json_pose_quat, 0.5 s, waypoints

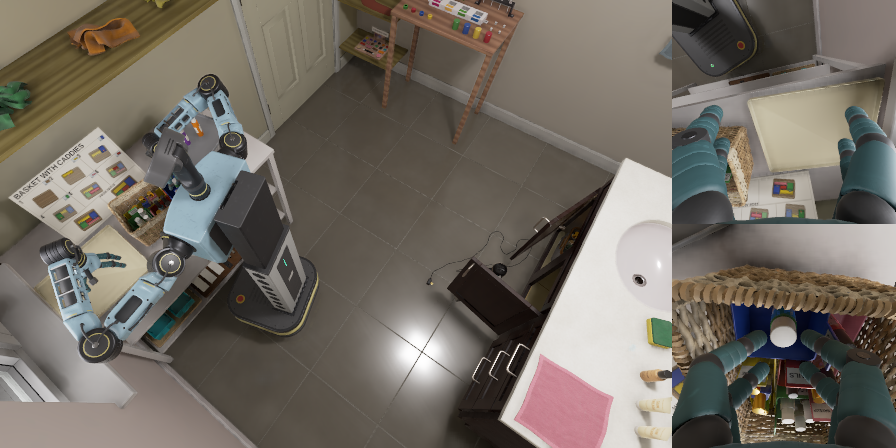R 410 -143 896, 6 17 -98, -93 36 0, 31, tips 18 -24 131, 19 24 131, -19 24 131, -19 -24 131. L 346 315 1022, 4 -3 -100, 50 87 0, 112, tips 19 66 131, 19 -66 131, -19 -66 131, -19 66 131. Base. Camera -587 424 2210, 17 -41 -90, -94 -33 -3
{"right": {"position": [0.410, -0.143, 0.896], "rotation": [0.076, -0.564, 0.821, 0.052], "gripper": 0.031, "thumb": [0.018, -0.024, 0.131], "index": [0.019, 0.024, 0.131], "middle": [-0.019, 0.024, 0.131], "ring": [-0.019, -0.024, 0.131]}, "left": {"position": [0.346, 0.315, 1.022], "rotation": [0.024, 0.257, 0.966, -0.008], "gripper": 0.112, "thumb": [0.019, 0.066, 0.131], "index": [0.019, -0.066, 0.131], "middle": [-0.019, -0.066, 0.131], "ring": [-0.019, 0.066, 0.131]}, "base": [0.000, 0.000, 0.000]}

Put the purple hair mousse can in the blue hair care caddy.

{"right": {"position": [0.438, -0.199, 0.961], "rotation": [0.075, -0.565, 0.820, 0.050], "gripper": 0.041, "thumb": [0.018, -0.029, 0.131], "index": [0.019, 0.029, 0.131], "middle": [-0.019, 0.029, 0.131], "ring": [-0.019, -0.028, 0.131]}, "left": {"position": [0.346, 0.314, 1.022]}}
